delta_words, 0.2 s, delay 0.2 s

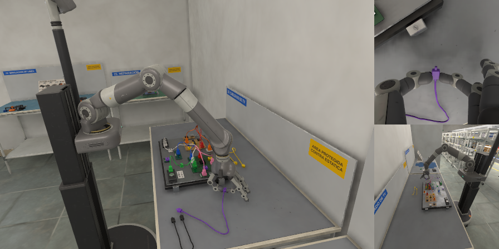R 139 710 914, 5 100 -2, 93 -5 -35, 11, tips 0 -20 156, 30 102 173, 0 14 159, -30 102 173. Base. Camera 739, -2 36 93, 100 6 0

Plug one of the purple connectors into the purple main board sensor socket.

R right 2 up 98 away 2 cw 7 close 11t500504498i500493503m500492496r500492503 B500500500
